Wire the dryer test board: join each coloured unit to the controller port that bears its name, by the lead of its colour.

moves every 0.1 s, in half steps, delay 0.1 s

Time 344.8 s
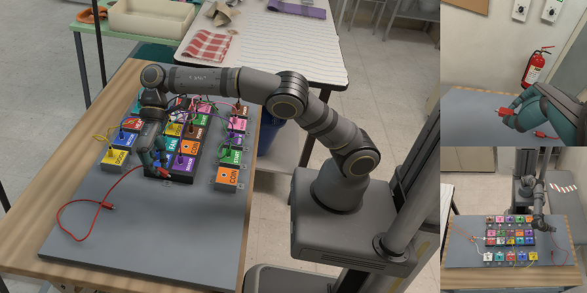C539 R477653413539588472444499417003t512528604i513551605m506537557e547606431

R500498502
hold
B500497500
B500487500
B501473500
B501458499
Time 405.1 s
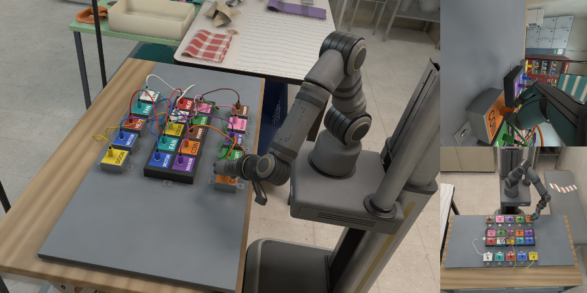C539 R519676440506571570401497511000t514532604i513551605m506538553e578588451

R498498502t500499500i500501500
R500492498t500499500i499502500
R498482490t500498500i500502500
R498464476t500494500i500505500m500500501
R496448464t499492500i500505499m500500502
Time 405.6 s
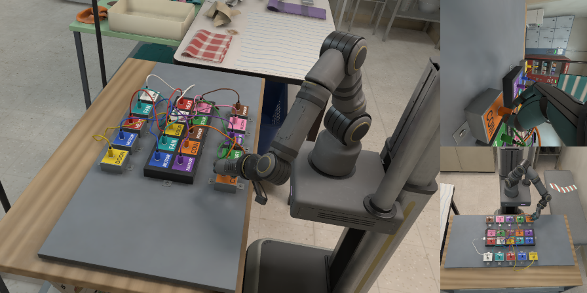C539 R519675439506571570401497511005t514528604i513554606m506538553e579587451

R497438458m500499506
R497440458i500501500m500498506
R499456470m500499506
Rm500500504
hold
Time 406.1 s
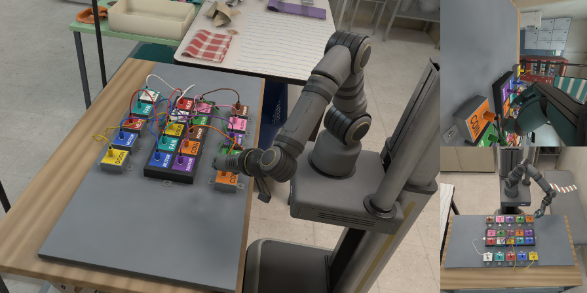C539 R518664432506571570401497511014t513521604i513558605m506536560e581586451

hold
hold
R498472502t500497501i500503500
R498440502t500491501i500508500
R502396498498500500500t500486500i500513500
R507370493492500501500t500483500i500516500
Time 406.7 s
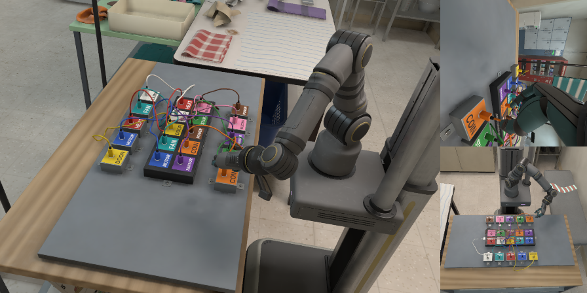C539 R518660431506571570401497511019t513518605i513561606m506536562e582586452

R522368476478500502500t500482500i500518500
R537386459462500503500t500482498i500517498
R552424438446498503500i500511498
R562458426434498503500
R561482428434498503500
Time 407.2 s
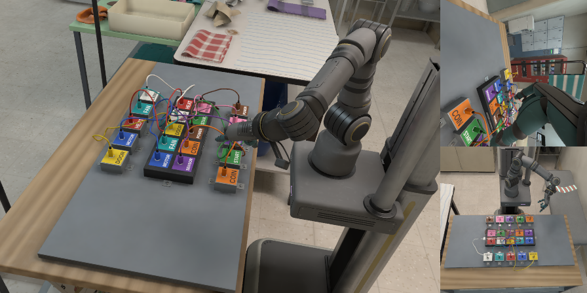C539 R523638425504582557401497511056t513492604i513586605m506536562e594581458

R552494440442500504500
R539496455454500502500t500499500
R525498471466500502500
R514498485
R505500495490500500500
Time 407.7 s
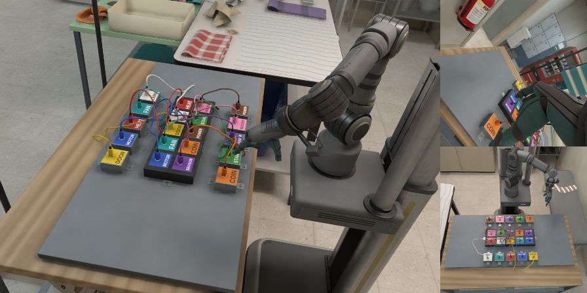C539 R533636412502597522401499511061t513489603i513589604m506536562e605580464

hold
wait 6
R498500502
hold
hold
R476490514500506512500t500511501i500495501
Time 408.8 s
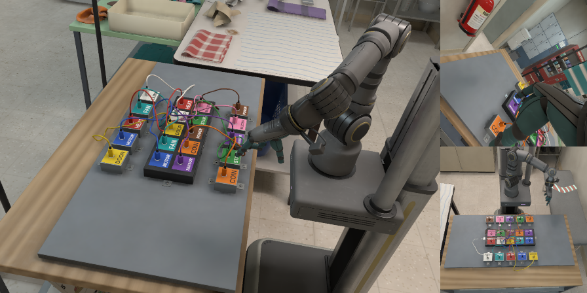C539 R534636411502598518401500511061t513489603i513589604m506536562e607580465

R452478527500512524500t500516501i500489501
R418458545501522542500t500515501i500489501
R397442559501526555500t500513500i500488500
R386428567501528563500t500511500i500488500
R384418569500524569500t500505500i500489500
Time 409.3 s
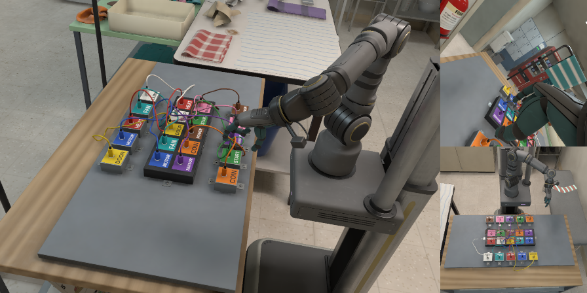C539 R521629417482596520405478522034t513508604i513573605m506536562e606580464

R390408568501520573500t500504500i500495500
R394402567501516575500i500497500
R402394564501510577500t500502500i500498500
R407388559501504577500t501505499i501492499
R416382551504496579500t500501500i500499500
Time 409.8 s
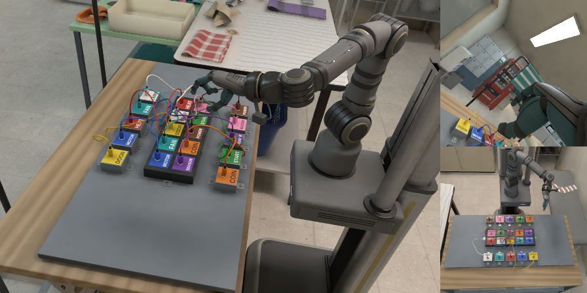C539 R498610431441577524431436533024t513514604i513564605m506536562e604580464

R422380544506488578500
R431382534509480576500
R439388525512472571500
R451402511517464562500
R460420501520458553500
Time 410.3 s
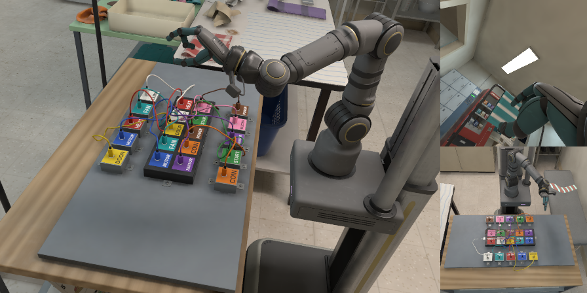C539 R482585438409536519469408524023t513515604i513564605m506536562e601580464

R466442494524452543500
R472464489526448532500
R475490486529448517500
R478514488531448505500
R481538493533450492500
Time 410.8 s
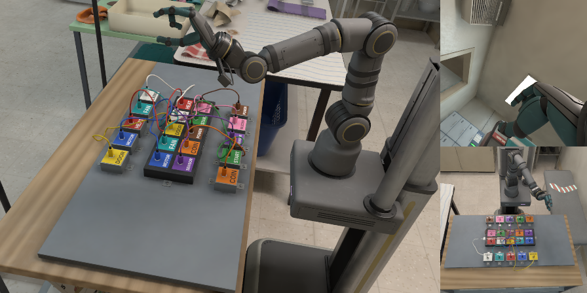C539 R475575435401511490489401501023t513515604i513564605m506536562e598580465

R482560503533454482500
R484582515534460472500
R485598529536466461500
R490612546534474453500
R493620562533482447500
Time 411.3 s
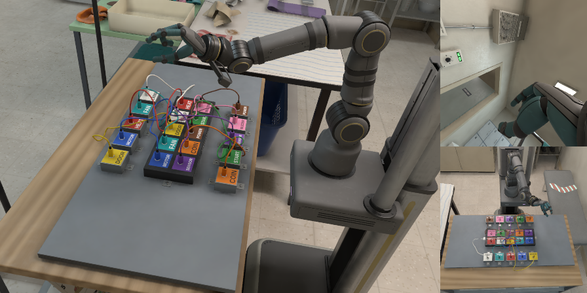C539 R472589436411531467477406474023t513515604i513564605m506536562e595581466

R497626578533492444500
R503626589531498444500
R507622600529506444500
R513616607527512445500
R518610615527516447500
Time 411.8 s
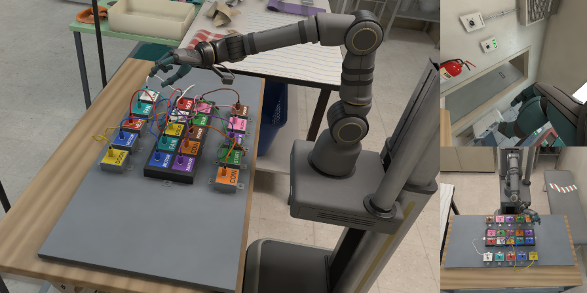C539 R473616452431568474447429455023t513515604i513564605m506536562e593581469

R523604620526520449500
R528598625524524453500
R533592628525528457500
R537586630525532459500
R542580633526532461500
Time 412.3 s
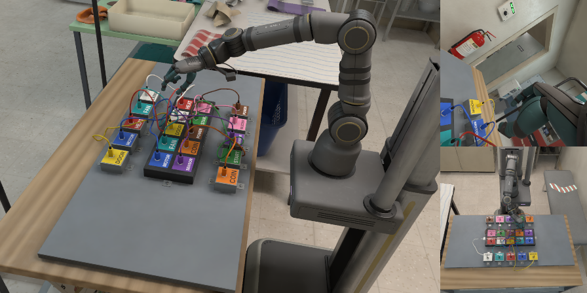C539 R479637478455589497421459455023t513515604i513564605m506536562e590581471

R546574634524534463500
R550570635525534467500
R554568637525536469500
R558564634525534471500
R556556620524532475500
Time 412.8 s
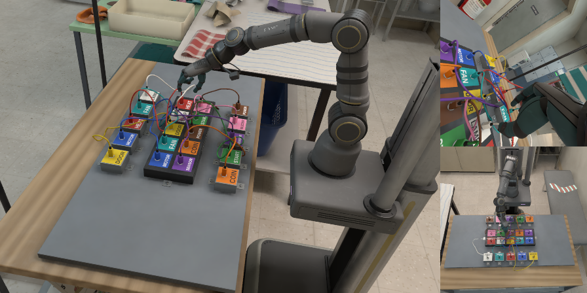C539 R489652505480596520405486472023t513515604i513564605m506536562e588582473

R550550601521526480500
R537546571514518487500
R524540545509512492500
R512528522
hold
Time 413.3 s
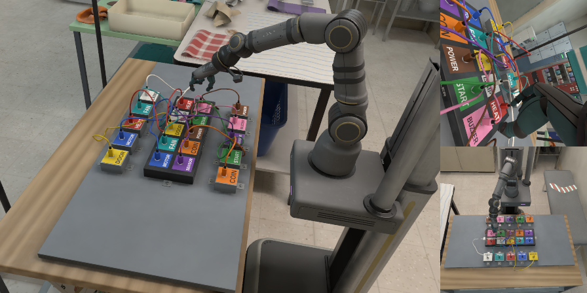C539 R498662523494594533401499486023t513515604i513564605m506536562e585583474

hold
R500502502
hold
hold
hold
R499516504t500505500i500495500
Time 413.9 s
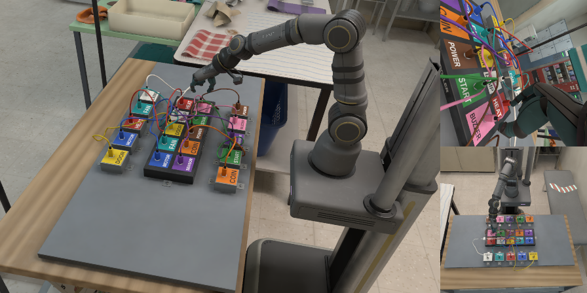C539 R499663523495594534401500486023t513515604i513564605m506536562e585583475

R499530506502500498500
R500542510i500495500
R498540513
R498532513t501512497i502487497m500500499
R498524511t500501500i500498500m500500501
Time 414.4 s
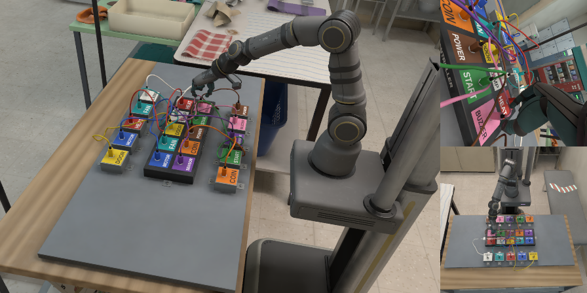C539 R498669525496594534401501486015t513520604i513558605m506536562e582584476

R500514510t500511498i501488497m500500499
R501508508t499496501i499505501m500500501
R501504506i499506501
Ri499508501
Ri499506501
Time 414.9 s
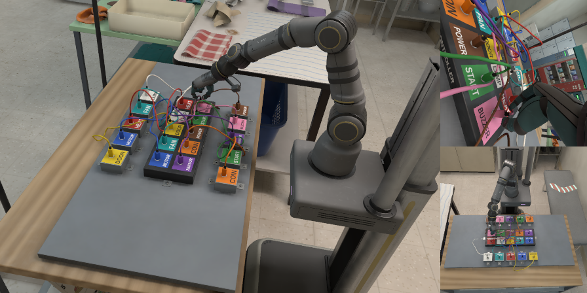C539 R498671526496594534401501486011t513523604i513556605m506536562e580585478

hold
hold
R497502505t500505500i500496500
R495504507i500495500
R495504507i500494500
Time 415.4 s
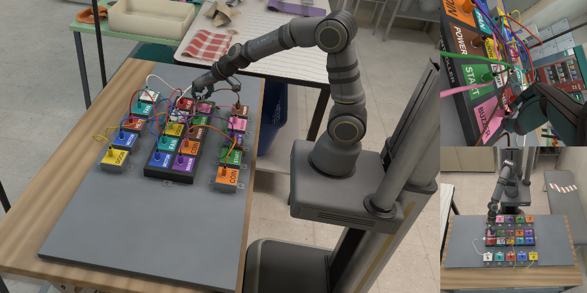C539 R498671526496594534401501486011t512523604i513556605m506536562e580585478

Rt500503500i500495500
Rt500503500i501495500
Rt500503500i501494500
Rt500504500i501494500
Rt500504500i501493499
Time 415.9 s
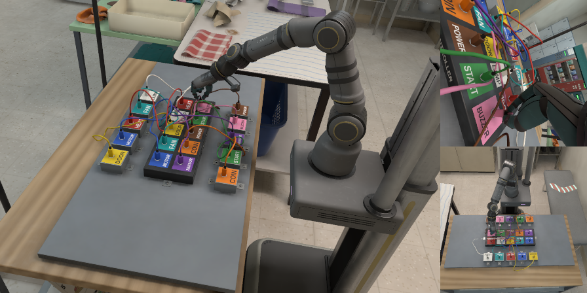C539 R498672527496594534401501486002t513528604i513550606m506536562e580586478

R502506500t500504500i501493499
R502510498t500499500i501493499
R503510495t500503499
Rt501509498i501490497m500500498
R504512497t501514496i502487495m500500497
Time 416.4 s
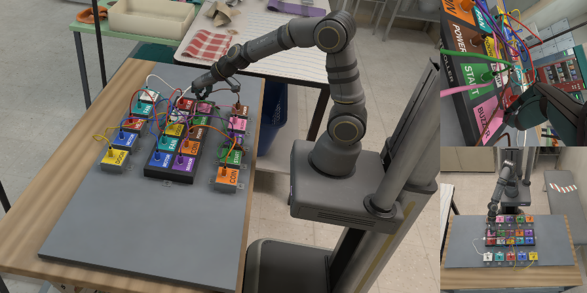C539 R498672526495594535401500487000t512529605i514545606m506536562e580586478

R502512498i502486495
R502514498t502513496m500500497
R502516498m500500497
hold
R502518500m500500497
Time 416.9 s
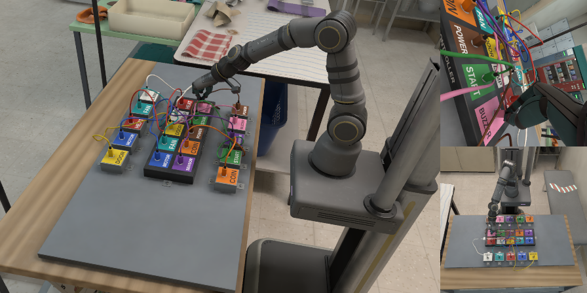C539 R498672526495594535401500487000t511531604i513545606m506536558e580585478

R502518500498500498500
hold
R500512502m500500498
R498506502
hold
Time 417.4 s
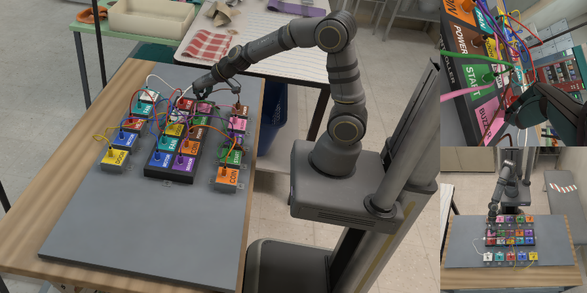C539 R498672526495594534401499487000t511531604i513545606m506536554e580585478

R500506502m500501499
R500506502
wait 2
R500504500t502511497i502488496
R500502500t502502499i501498499m500500504
Rt501493500i499509500m500498506
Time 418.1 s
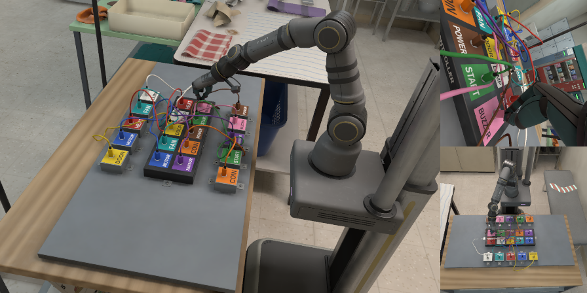C539 R498672526495594534401500487000t512531605i514545606m506537553e580586478

R500500500t501490500i499513500m500499507
R502494498t501490500i499513498m499500505
R499482496t500494500i499512498
R500460490t500498500i499509498m500500502
R501438484m500500501
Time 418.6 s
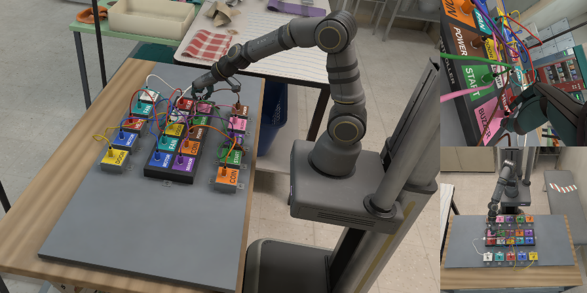C539 R498671526496594534401500487014t513521605i513557604m505536561e580585477

R502426479i500499501
R502428479i500496502
R502450487
R501472494
hold
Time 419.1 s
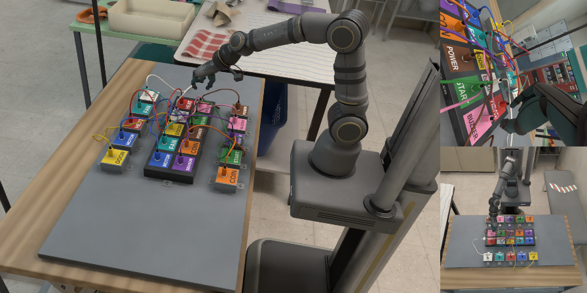C539 R499659522496594534401500487015t513520605i512559605m505536562e587583473

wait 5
R500500500
hold
hold
R500472500t500495500i500505500
R502440502t500489500i500511500
R519402507498494500500t500485500i500515500
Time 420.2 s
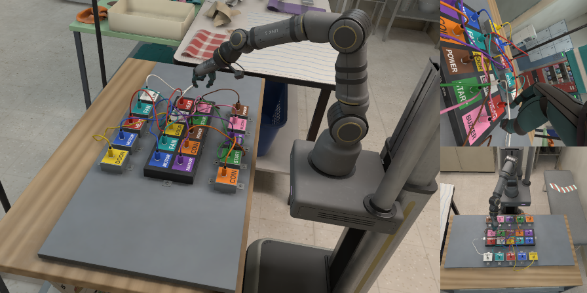C539 R499657522496594534401500487016t513520605i513559605m505536562e588582473

R543382513496488499500t500482500i500517500
R584398528494480499500t500482499i500517499
R616428539491470497500t500484498i500515498
R642464546489464496500
R653484548487458494500
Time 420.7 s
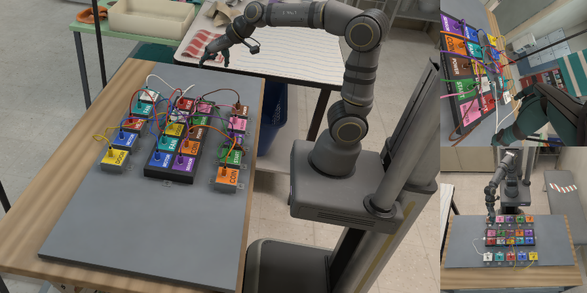C539 R510638525493595531403500478053t513495604i512585605m505536562e599580472

R657496550485458495500
R655498550485458495500
R640500547487460494500
R621500540489466494500
R591502531493472495500
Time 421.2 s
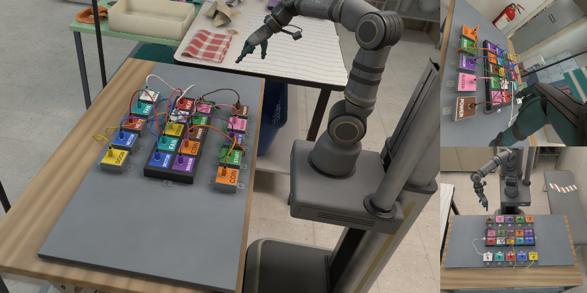C539 R540636535489597520413500451060t512490603i512589604m505536562e604580473

R565502523493478495500
R539500513
hold
hold
hold
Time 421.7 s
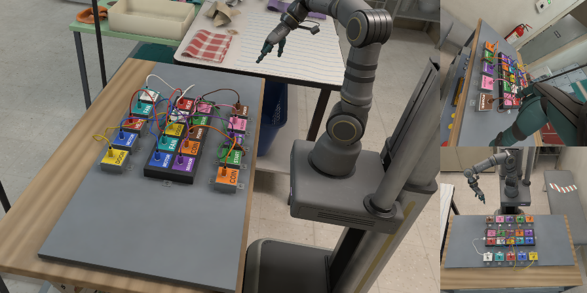C539 R553636539489598514421500439060t512490603i512589604m505536562e599581476

hold
hold
hold
hold
hold
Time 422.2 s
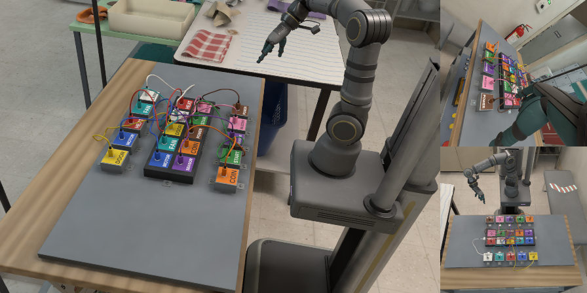C539 R554636539489598514421500439060t512490603i512589604m505536562e599581476

hold
hold
hold
hold
hold
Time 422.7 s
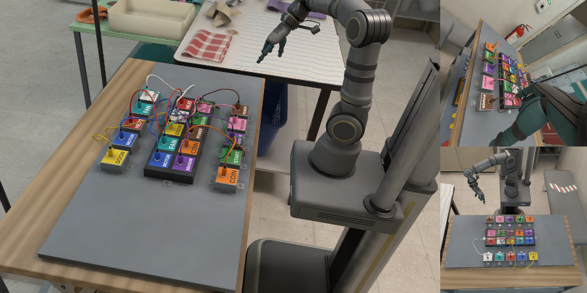C539 R554636539489598514421500439060t512490603i512589604m505536562e599581476

done
